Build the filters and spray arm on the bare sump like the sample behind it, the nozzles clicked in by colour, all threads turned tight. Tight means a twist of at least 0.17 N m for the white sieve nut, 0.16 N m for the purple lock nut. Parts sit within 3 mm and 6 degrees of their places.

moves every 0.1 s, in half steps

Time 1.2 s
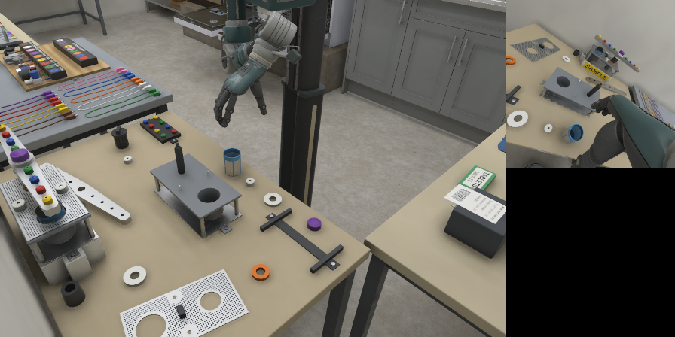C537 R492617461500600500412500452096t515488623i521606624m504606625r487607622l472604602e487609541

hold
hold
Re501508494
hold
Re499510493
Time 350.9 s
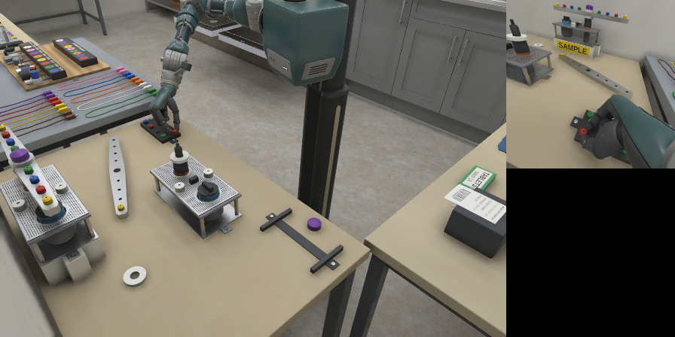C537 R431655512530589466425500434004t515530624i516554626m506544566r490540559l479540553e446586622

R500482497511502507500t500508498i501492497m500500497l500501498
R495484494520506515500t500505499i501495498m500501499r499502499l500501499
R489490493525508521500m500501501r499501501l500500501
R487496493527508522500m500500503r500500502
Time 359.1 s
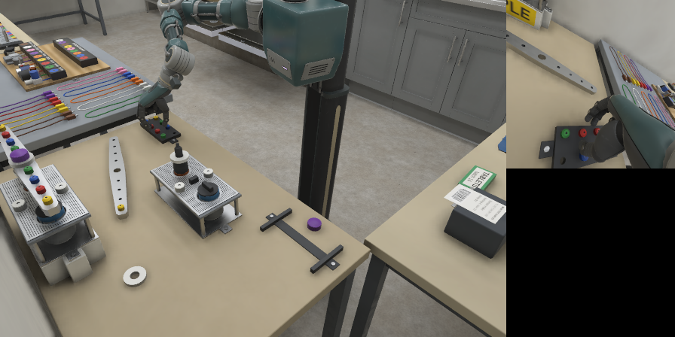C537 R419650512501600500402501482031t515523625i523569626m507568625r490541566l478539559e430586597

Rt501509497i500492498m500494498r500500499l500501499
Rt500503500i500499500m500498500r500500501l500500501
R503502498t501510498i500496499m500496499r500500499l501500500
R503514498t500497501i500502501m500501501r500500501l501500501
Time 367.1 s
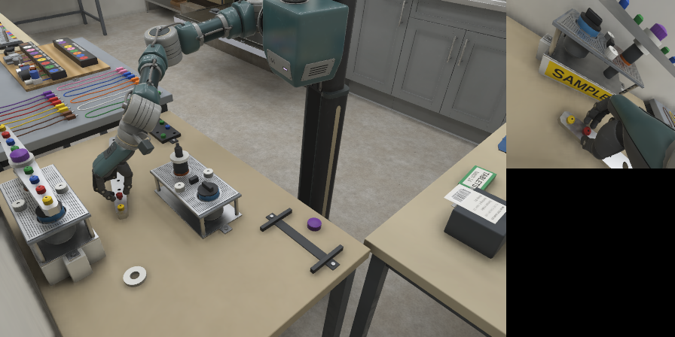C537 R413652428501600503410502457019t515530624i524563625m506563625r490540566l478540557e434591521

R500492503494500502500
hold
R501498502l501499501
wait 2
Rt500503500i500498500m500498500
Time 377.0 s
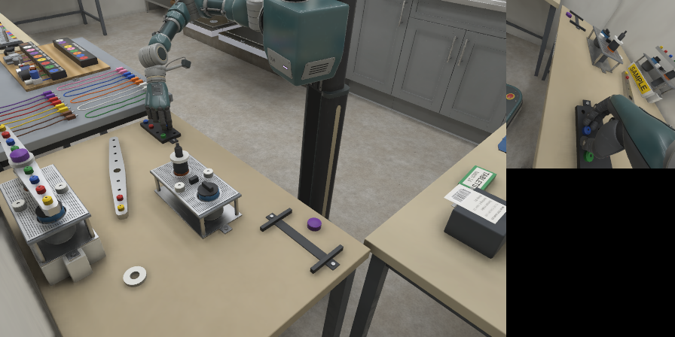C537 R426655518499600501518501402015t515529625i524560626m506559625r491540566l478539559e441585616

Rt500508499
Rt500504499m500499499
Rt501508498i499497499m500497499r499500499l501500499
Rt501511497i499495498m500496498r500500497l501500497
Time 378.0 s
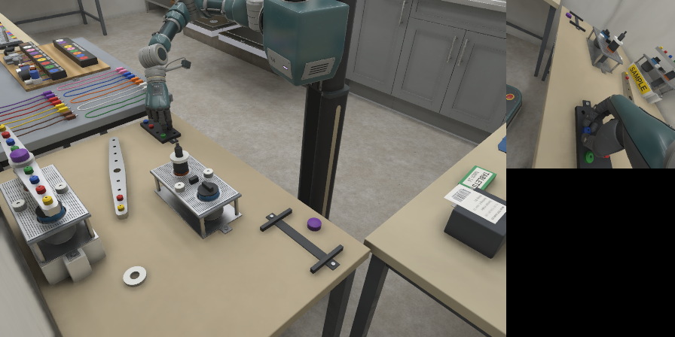C537 R426655518500600500518500402008t515534624i524557625m506557624r491540561l479539555e441585616

R504504502
R504494502r500501497l500501498
R502478496500502500500
R500462490500506500500
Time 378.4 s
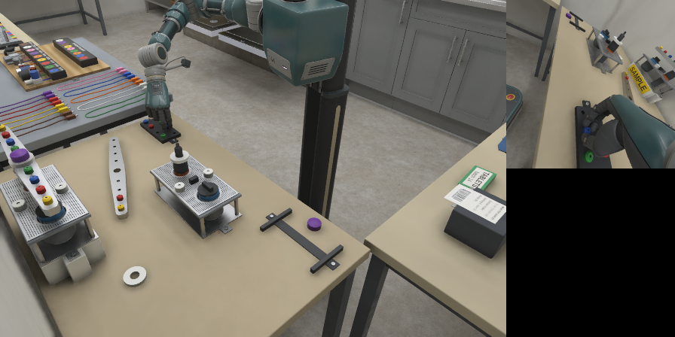C537 R426654518500600500517500402008t515534624i523557625m506557624r491541557l479540553e442584617

R497458467500514500500r499501499l500501499e486484483
R489466435501526502500e468482459
R482476407501534502500e453486435
R479486397500538500500r500502499l500501499e450492417
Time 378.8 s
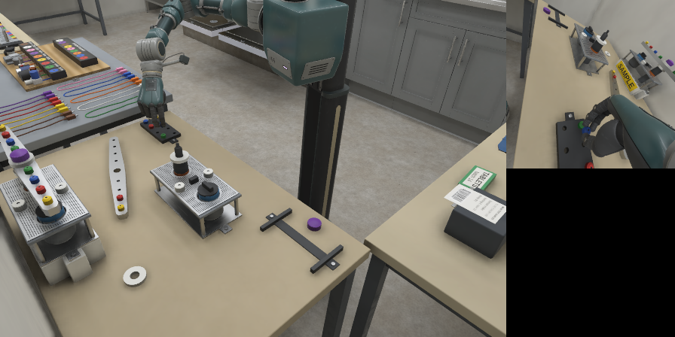C537 R424647506500600501501501400008t515534624i523557625m506557624r490542557l478541552e436581608

R479492394500538500500
R481494395500540503500
R481494395500540503500
R481498395498538501500
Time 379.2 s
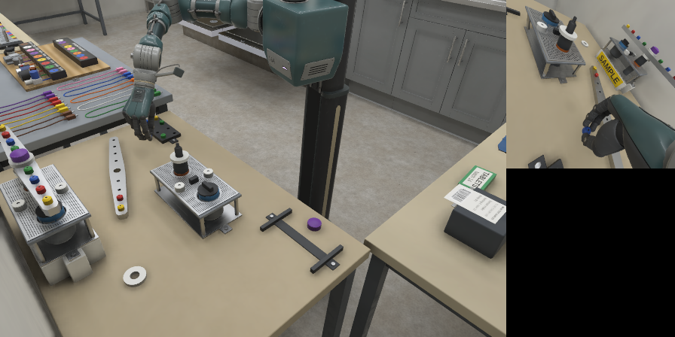C537 R419645485500600501474501404008t515534624i523557625m506557624r490543556l478542551e426581589

R481500395500538500500
R481502395501540502500
R481502395500540503500e490508385
R481504395498538501500e499508386
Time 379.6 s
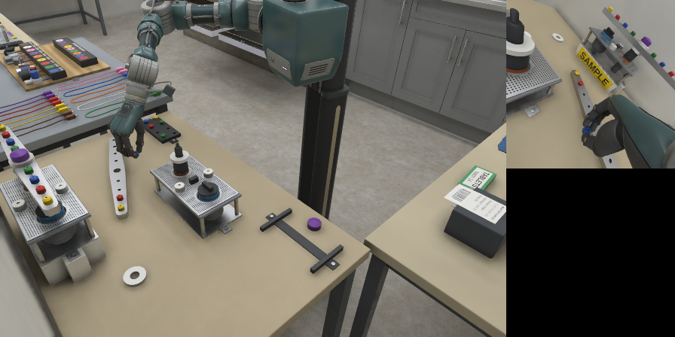C537 R415646463500600501448501414008t515534624i523557625m506557624r490543556l478542551e423583565

R479508397498538501500e507512384
R480514398501538502500e517516379
R484518416501532502500e521518394
R488524440500524503500
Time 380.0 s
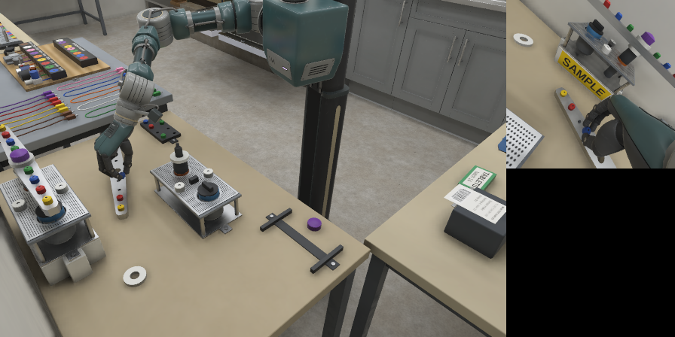C537 R411648442501600501428501430008t515534624i523557625m506557624r490543556l478542551e425585542

R494522469498516501500
R498514488
hold
R503500500
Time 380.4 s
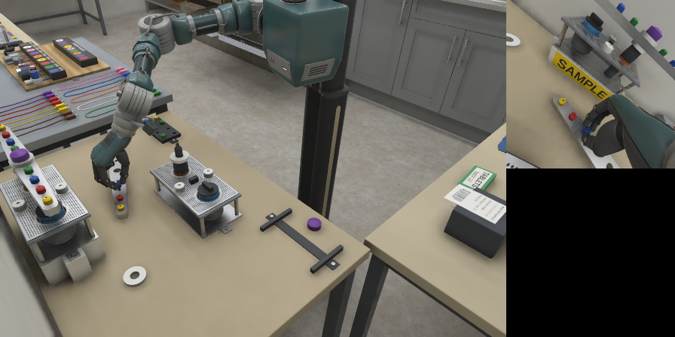C537 R409651438501600500424501435008t515534624i523557625m506557624r490543556l478542551e427588537

hold
hold
R503502500498500504500
R501502502495500507500t500507498m500497499
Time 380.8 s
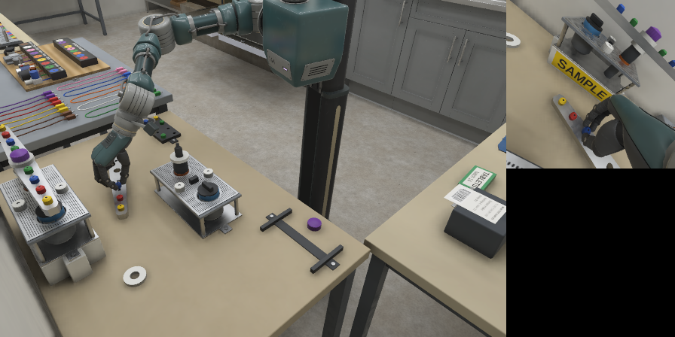C537 R409651438499600499424499435008t515534624i523557625m506557624r490543556l478542551e427588537

R501504502i500496499
Rt500506498r500500501l500500501
R503504500t500506499m500497499
R504504499t501505499r500499501l501499501
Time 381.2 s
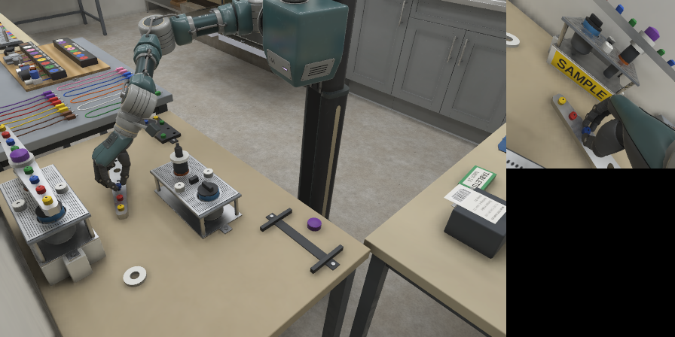C537 R409652438498600498424497435008t515534624i524557625m506557625r490543557l478542552e427588538

Ri499497499r500499501l501499501
hold
Rm500498499
Rr500500501
Rl500500501
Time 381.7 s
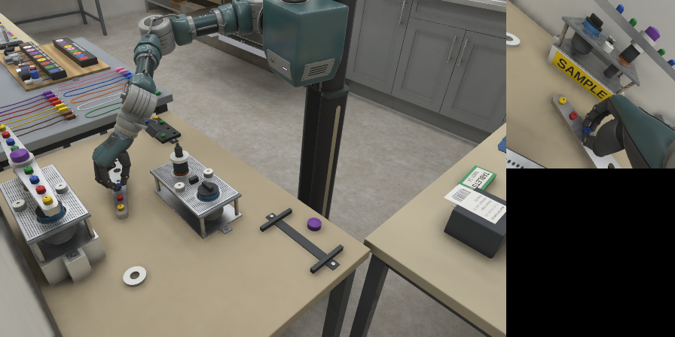C537 R409652438498600498424497435008t515534624i524557625m506557625r490542558l479541552e427589538

R500500500502500496500
R499500498502500493500
hold
hold
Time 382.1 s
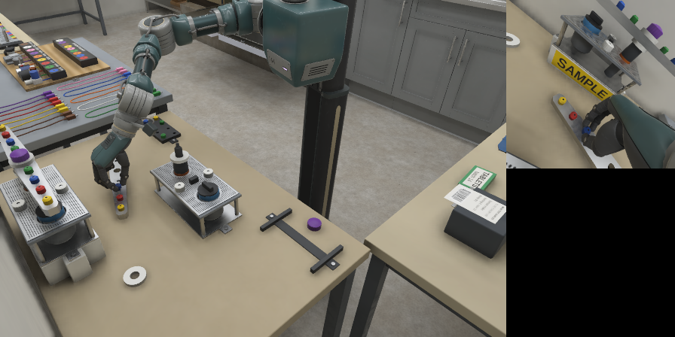C537 R409652438501600499424500435008t515534624i524557625m506557625r490542558l478541553e427589537

hold
Rt500503500i500498500m500499500
Rt499500500i500499500m500499500
Rt500499500i500501500m500501500
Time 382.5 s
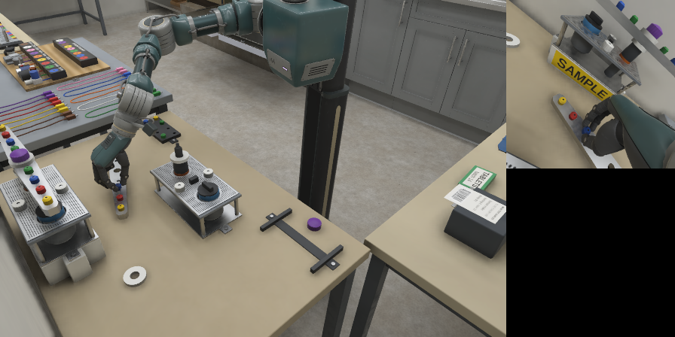C537 R409652438501600499424500435010t515533625i524557626m506557625r490542558l478541553e427589537

Rt500498500i500502500m500502500
Rt500498500i500503500m500503500
Rt500497500i500503500m500504500
Ri500504500m500504500r500499502l500499501
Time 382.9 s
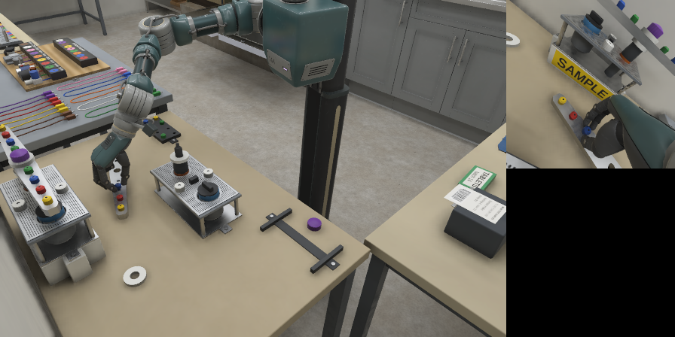C537 R409653438501600499424500435016t514530625i524561625m506561625r490542558l478541553e427589537

Rt501499500
Rm500502501l500500502
Ri499501500r500500502l500500502
Rm500501500
Rr500500502l500500502
R503496500r500500502
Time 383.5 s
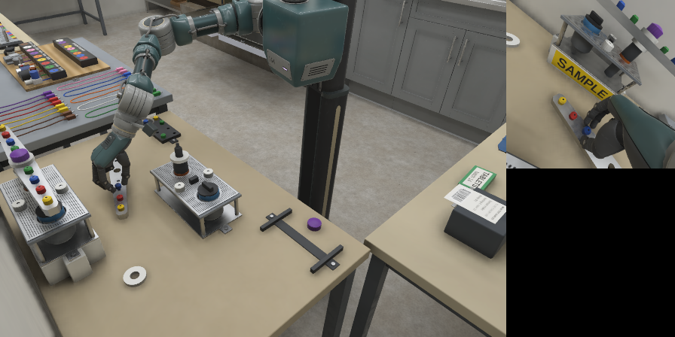C537 R409652438501600499424500435019t515529625i523563626m506564625r490541562l478540556e427589537

R503492500l500500502
R502490499r500500502
R503492498503500500500r500500502
R503496498504500502500l501500501
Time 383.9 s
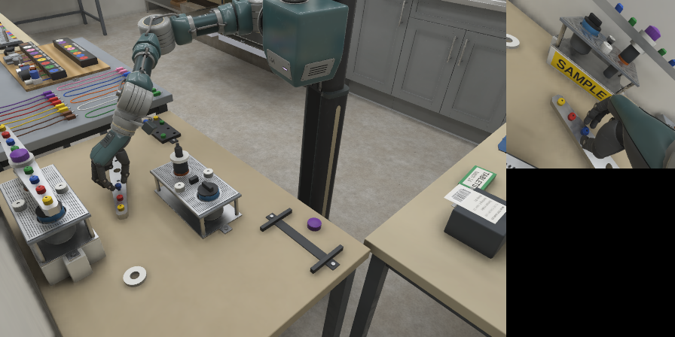C537 R409651438501600500424501435019t515529625i523563626m506564625r490541565l478540558e427588537

Rr500499502l501499502
Rl501499501
hold
R503498500
Rt500506500i500495500m500495500
R503498500
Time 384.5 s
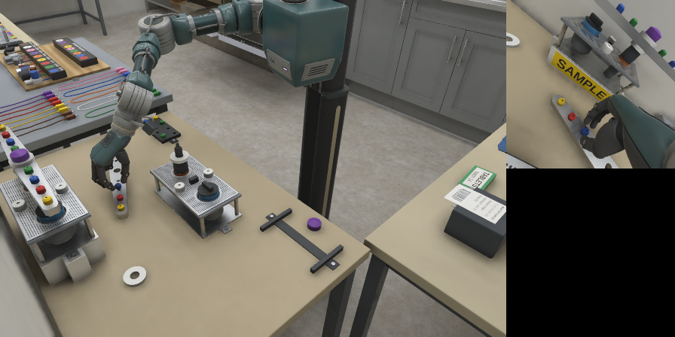C537 R409651438500600501424501435017t515530625i523563626m506563625r490540566l479539559e427588537

Rt500506500i500494500
Rt500506500i500494500m500495500
Rt500506500i500494500m500495500
Rt500500499i500499499m500495500
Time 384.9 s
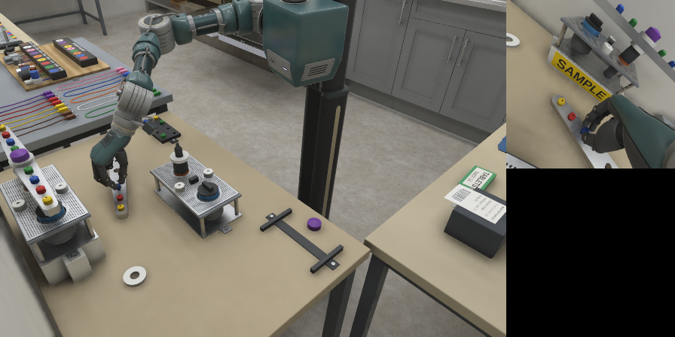C537 R409651438500600501424500435006t515536625i524557626m507557625r490540566l479539559e427588537

Rt500504499i500496499m500499500
Rt501509497i499495498m500498498r500500498l500500499
Rt500508498i499496499m500500499r500500497l500500497
Rm500498499
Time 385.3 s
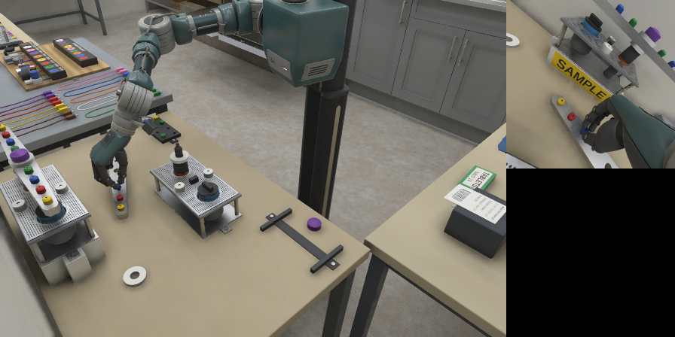C537 R409651438500600501424501435003t515537625i524556626m507556625r490540565l479539558e427588537

Rr500500497
Rt501505499l500501498
Rr499501498
hold
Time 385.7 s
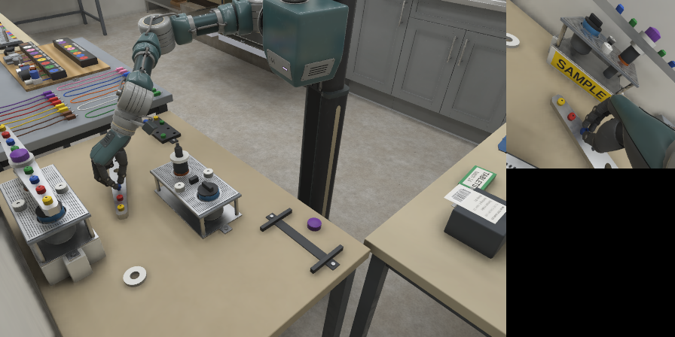C537 R409651438500600501424501435003t514538625i524556626m507556626r490540562l478540555e427587537

hold
Rt502506498m499497498r500501499
Rt502507498i499496499l501500499
Rr500501498
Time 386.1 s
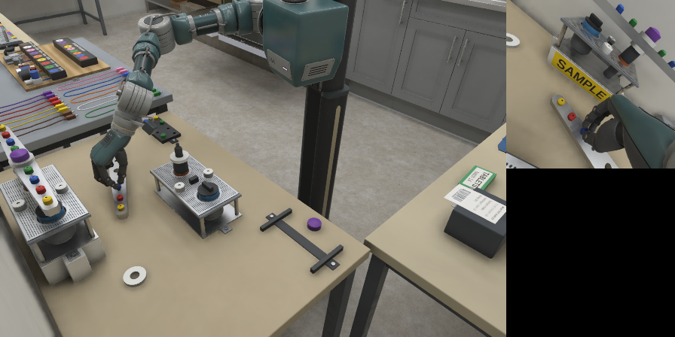C537 R409651438500600501424501435003t515538625i524556626m506556625r490541561l478540555e427587537

Rt502505499r500500499
R503502500t501506498
R504508502
hold
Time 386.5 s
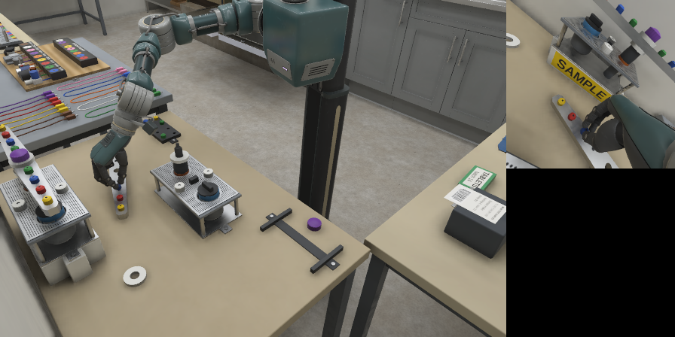C537 R409651438500600501424500435002t515538624i524556626m506556625r490541560l479540554e427588537

hold
R501506502
hold
hold
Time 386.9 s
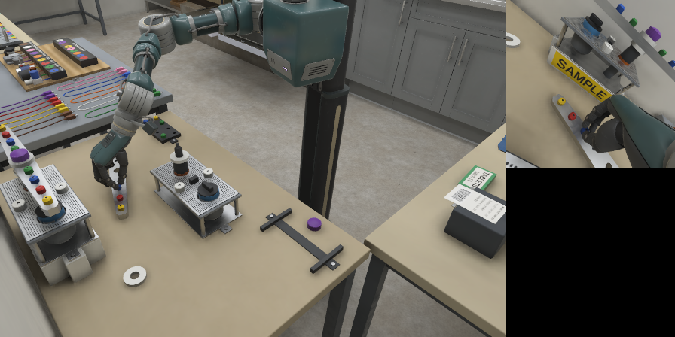C537 R409651438500600500424500435002t515538624i524556626m506556625r490541560l479540554e427588537

R502512503
R504516505
R504516505
hold
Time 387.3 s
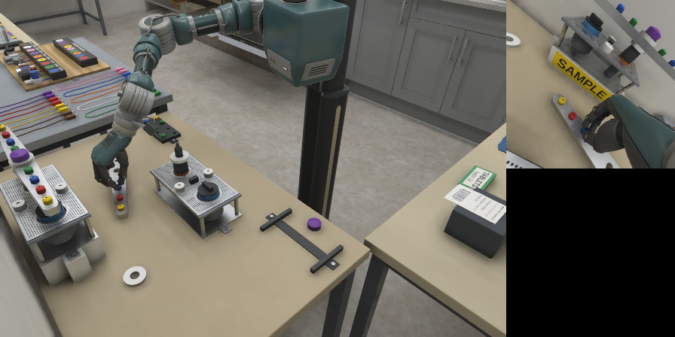C537 R409651438500600500424500435002t515539624i524556626m506556625r490541560l479540554e427588537

hold
R502520506
R502524506
R502524506
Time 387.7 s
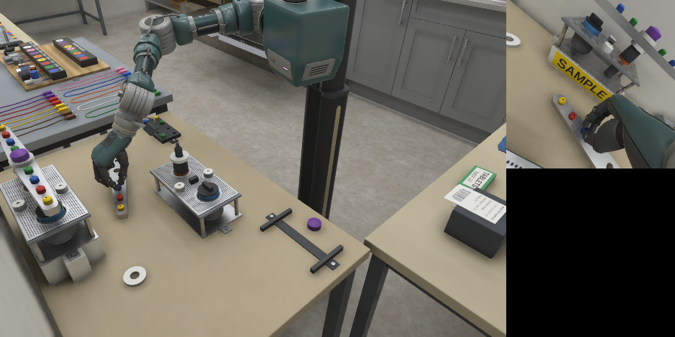C537 R409652438500600500424499435002t515539624i524556626m506556625r490541560l479540554e427589537

hold
R502522506
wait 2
R502526509
R503528510
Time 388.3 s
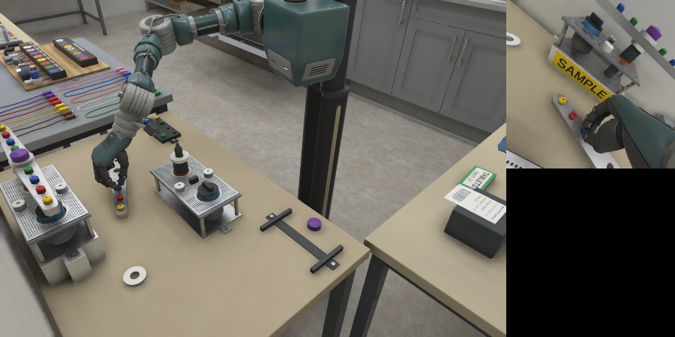C537 R409652438500600499424499435002t515539624i524556626m506556625r490541560l479540554e427589537

R503528510
hold
hold
R502532512
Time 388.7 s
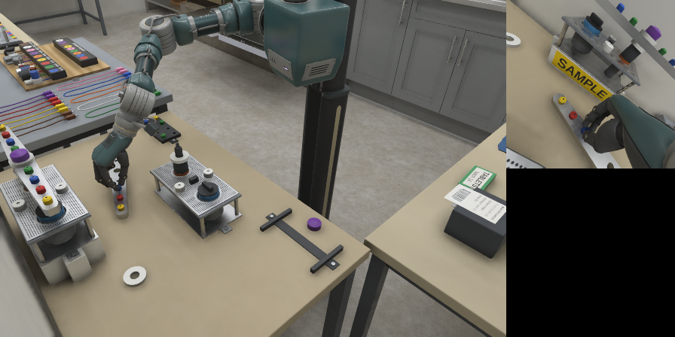C537 R409652438499600499424499435002t515539624i524557626m506556625r490541560l479540554e427589537

R502536512
Re502508499
hold
hold
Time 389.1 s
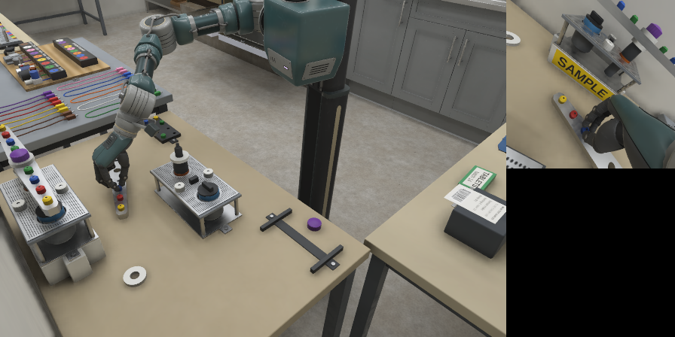C537 R409653439499600499424499435002t515538624i524556626m506555624r490541560l479540554e427589538

hold
R502510503
R503494498
R502492496
hold
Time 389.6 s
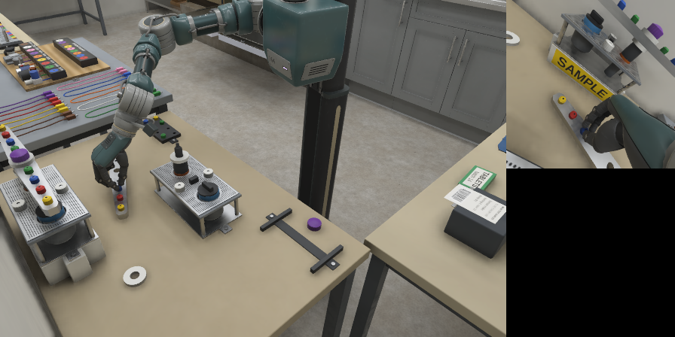C537 R409652438500600501424501435001t515539624i524555626m506555624r490541560l479540554e427588537

Rt501504499m501500500
hold
Rt500501500
hold
Rr500500501l500500501
R504500499
hold
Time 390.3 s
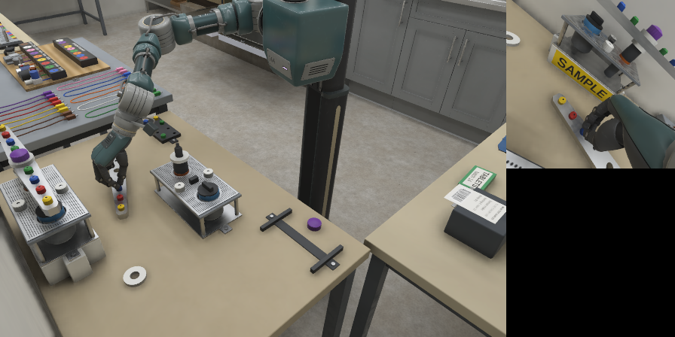C537 R409652438500600501424501435000t515542623i523553625m507554624r490541561l478540555e427588537

hold
hold
R504492512500496500500t500499500i500500499m500501501
R506482531500490500500t500494501i501505500m500506501r500500502l500500502
R510484564500478500500t500487501i501511500m500510501r500499505
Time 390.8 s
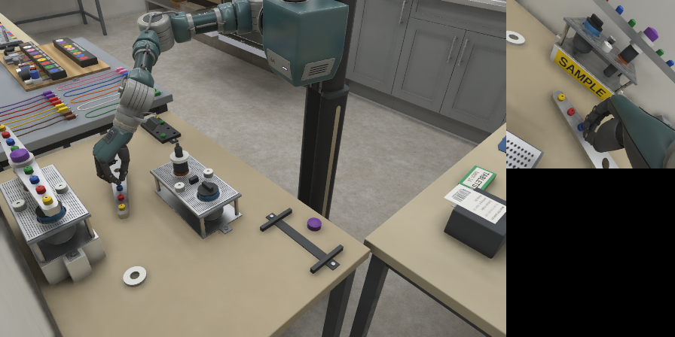C537 R410650442500600501427500432002t515539624i524555625m507557625r490541562l478540556e426587540

R514492591500468500500t500486501i500513501m500511501l500500503e479486601
R515498608499464498500r500499503e483484621
R517498612499462498500
R517498612502462499500
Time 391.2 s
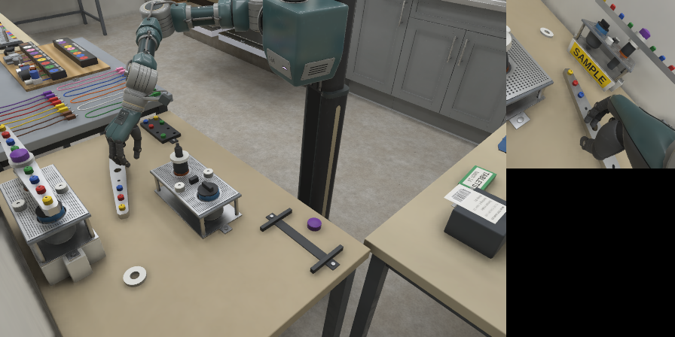C537 R413649465500600500447500415024t515527625i523567626m507567626r490540566l478540558e423584564

R519500610502460499500l500499501
R518500609500460500500
R516500610499462498500
R516500610500462497500l501500501e535486608
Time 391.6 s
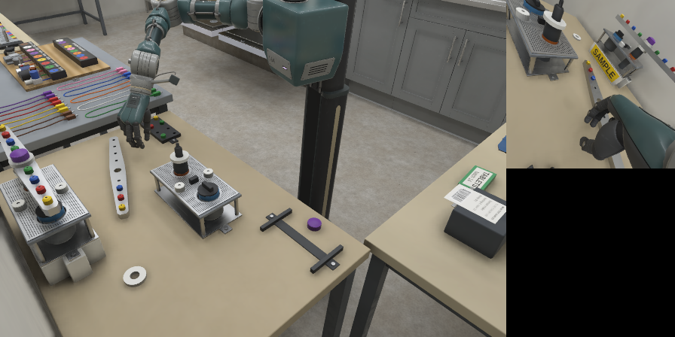C537 R416649488499600500472500404025t515527625i523567626m507567626r490540566l478539559e426582589

R517500612502462499500e541486603
R516498610500462500500e549494599
R518498609500462500500e554502593
R516498607502462499500e555506582
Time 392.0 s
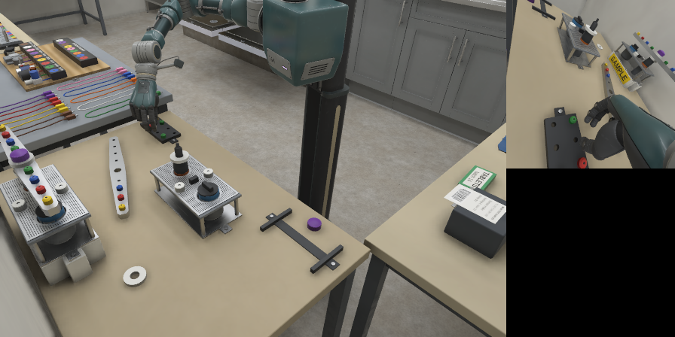C537 R419649511499600500499500400025t515527625i523567626m507567626r490540566l479539560e436581610

R517502602502464499500e553506570
R514506578500472497500e541506549
R510510551502480499500e525504528
R503508523502490499500
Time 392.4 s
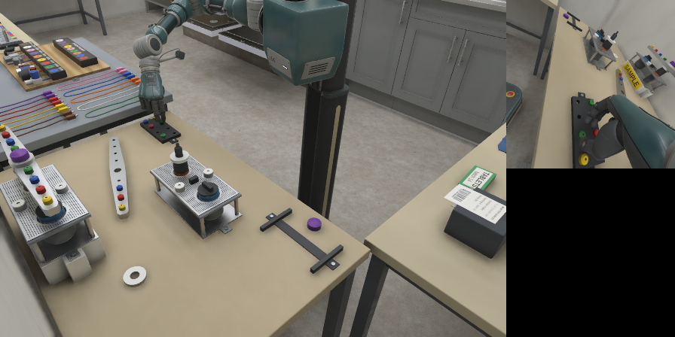C537 R421651526499600500517500402025t515527625i523567626m507567626r490540566l479539560e445582621

hold
hold
hold
R503514500
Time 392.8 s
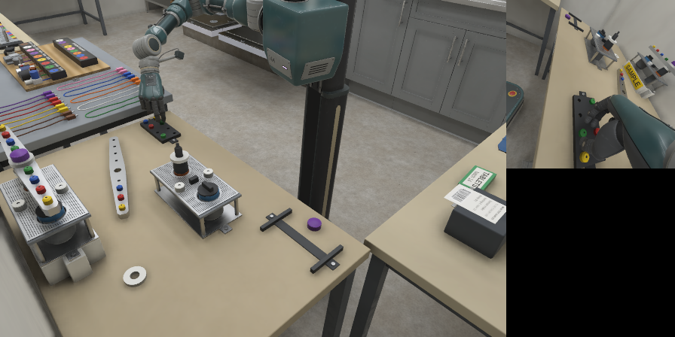C537 R420651526500600500518500402025t515527625i523567626m507567626r490540566l479539560e445582621

R500528500
R500532500
R502522499
R504512499
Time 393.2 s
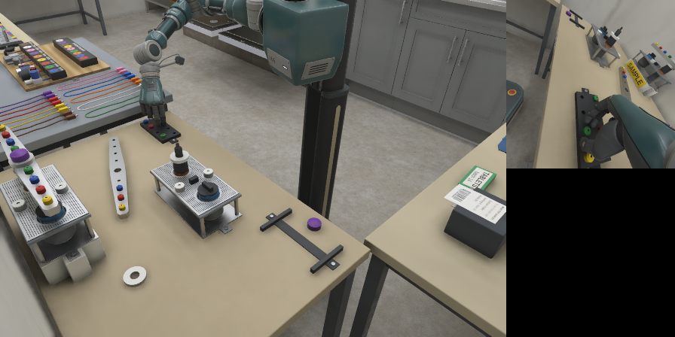C537 R420655526500600500518500402024t515527625i523566626m507566625r490540566l479539560e445583620

Rm500501500
Ri501501500
hold
Rt500504500i501497500m500497500
Rt500506500i500495500m500495500
hold
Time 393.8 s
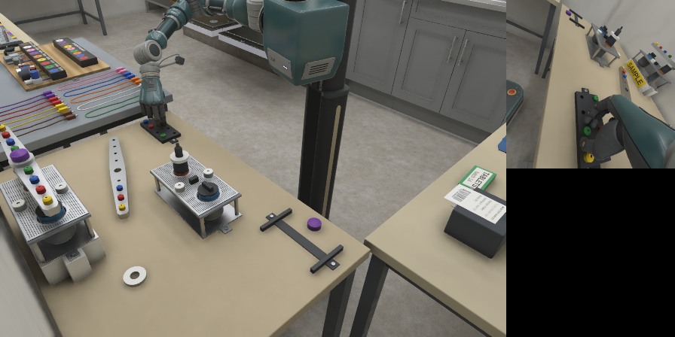C537 R420655526500600500517500402022t515527625i524565626m507564625r490540566l479539560e444583620

Rt500507500i500494500m500495500
Rt500507499i500495500m500495500
Rt500508499
Rt500507498m500499499
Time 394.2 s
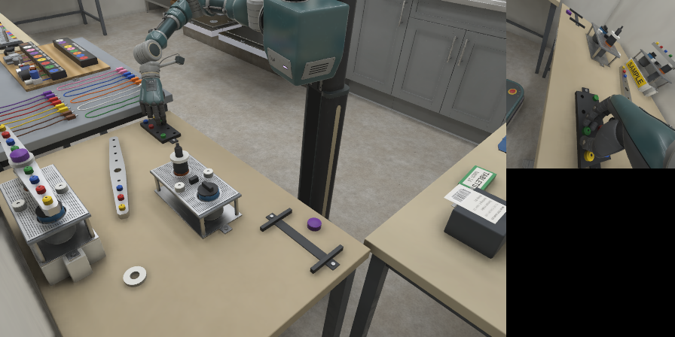C537 R420655526499600501517501402015t515529625i524559626m507559625r490540566l479539560e444583620

Rt500512497i499497499m500498499r500501498l500500498
Rt501515496i499496498m499497498r500500497
Rl501500497
Rt501510497m500496498r500500497
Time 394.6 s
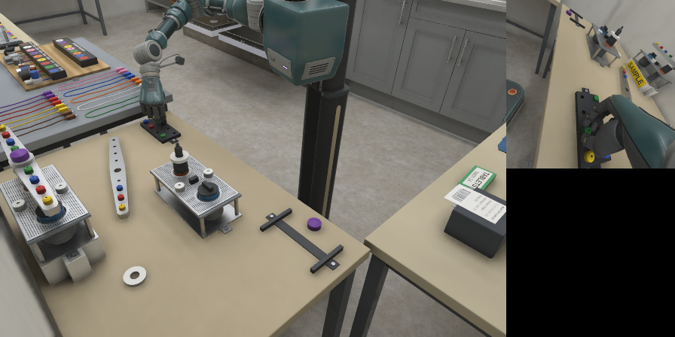C537 R420655526500600501517501402008t515534624i524557625m506558625r490540563l479539558e444583620

R503510500i499496499r500500497l501500498
Rt501508498l500500498
R503508500r500500497l500500498
R503500500
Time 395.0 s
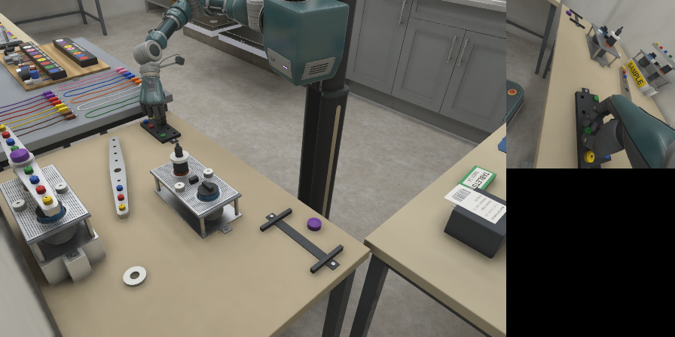C537 R420655526500600500518500402008t515534624i524557625m507558624r490540560l479540555e444583620

R503488500r500501497l500501498
R501474492500504500500
R500464477498510501500
R495470445501520502500r499501498l500501498
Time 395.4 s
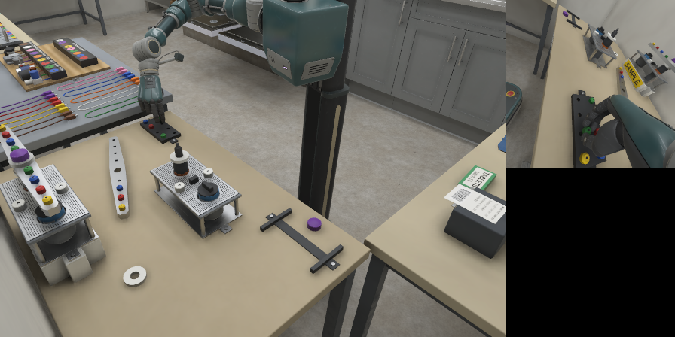C537 R420651524500600500514500401008t515534624i524557625m507558624r490541558l479541553e444582620

R488480418501530502500e457488450
R484490403500536500500e449486433
R484494400500538500500r500502499
R486496399500540500500
